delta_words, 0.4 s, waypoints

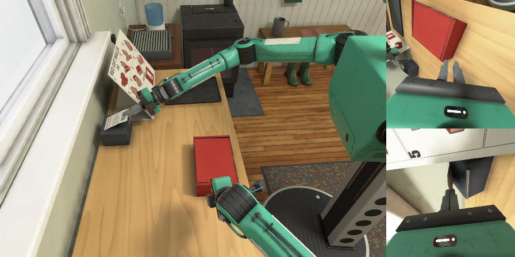R -274 712 810, -87 33 -36, 35 94 3, 0. L 63 709 428, -15 79 60, 20 62 -76, 14. Base. Camera 836, -1 70 71, 100 1 0

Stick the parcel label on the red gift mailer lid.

R left 17 up 47 near 4 tipright 1 close 1 L right 0 B500500500
